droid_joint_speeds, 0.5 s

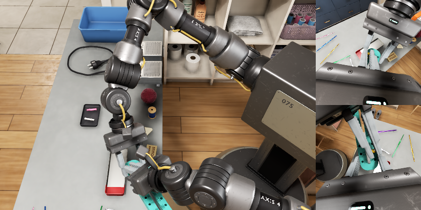R joints -38 134 27 108 -14 30 -97, 558 -268 904, 26 60 -76, 96 -23 15, 50. L joints 103 -10 -87 62 -45 15 -100, 573 -260 939, 11 -76 -64, -99 0 -16, 7. Torso joints 516. Camera 762 38 1675, -43 -44 -79, -72 70 0

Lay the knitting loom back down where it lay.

[0.00, 0.00, 0.00, 0.00, 0.00, 0.00, 0.00, 0.64, 0.08, 0.02, 0.04, 0.02, -0.05, 0.04, 0.04, 1.00, 0.000]
